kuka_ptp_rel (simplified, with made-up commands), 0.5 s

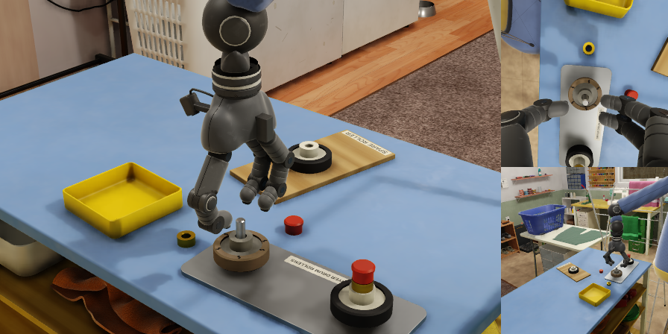R joints 65 53 -95 105 -69 -21 129, 632 -326 87, 0 0 -100, 98 18 0, 47, tips 0 -35 158, 15 34 160, -15 34 161. Torso joints 930. Base. Camera 21 -1044 654, 58 66 -47, 75 -67 -2

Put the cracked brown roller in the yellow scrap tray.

PTP_REL {A1 -2.63, A2 -1.19, A3 -0.32, A4 -2.89, A5 2.86, A6 -1.28, A7 -2.39}
GRIP(30.3)
SET_thumb({thumb_x 0.0, thumb_y 7.3, thumb_z 0.1})
SET_index({index_x 0.0, index_y -9.5, index_z 0.0})
SET_middle({middle_x 0.0, middle_y -8.6, middle_z -0.7})
